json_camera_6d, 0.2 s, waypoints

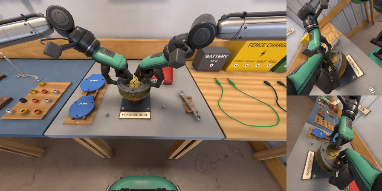R 17 -41 372, -6 66 75, -88 -39 28, 10, tips 16 29 106, 18 64 108, 6 44 65, -10 42 58, -22 41 53. L -87 -43 370, 5 67 74, -100 4 4, 9, tips 18 -30 107, 18 -62 108, 6 -45 62, -10 -42 56, -22 -42 51. Base. Head 0 34. Camera 371, 0 -68 -73
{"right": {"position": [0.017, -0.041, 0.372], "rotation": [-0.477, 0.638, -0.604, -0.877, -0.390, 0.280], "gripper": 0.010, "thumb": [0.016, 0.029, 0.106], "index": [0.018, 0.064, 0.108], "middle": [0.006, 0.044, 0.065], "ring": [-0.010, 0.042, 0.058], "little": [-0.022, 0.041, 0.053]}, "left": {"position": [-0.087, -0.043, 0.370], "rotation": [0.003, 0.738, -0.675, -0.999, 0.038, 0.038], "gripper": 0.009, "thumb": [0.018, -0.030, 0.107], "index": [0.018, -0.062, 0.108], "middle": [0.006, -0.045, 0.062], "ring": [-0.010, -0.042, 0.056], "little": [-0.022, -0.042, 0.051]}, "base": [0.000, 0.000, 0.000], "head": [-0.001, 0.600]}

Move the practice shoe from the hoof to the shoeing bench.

{"right": {"position": [0.019, -0.052, 0.364], "rotation": [-0.481, 0.637, -0.602, -0.875, -0.393, 0.284], "gripper": 0.000, "thumb": [0.019, 0.043, 0.099], "index": [0.020, 0.050, 0.100], "middle": [0.006, 0.045, 0.064], "ring": [-0.010, 0.043, 0.057], "little": [-0.022, 0.042, 0.053]}, "left": {"position": [-0.084, -0.053, 0.361], "rotation": [-0.003, 0.740, -0.672, -0.999, 0.033, 0.040], "gripper": 0.000, "thumb": [0.018, -0.047, 0.098], "index": [0.022, -0.044, 0.097], "middle": [0.006, -0.044, 0.063], "ring": [-0.011, -0.042, 0.056], "little": [-0.022, -0.042, 0.051]}, "base": [0.000, 0.000, 0.000], "head": [-0.001, 0.600]}
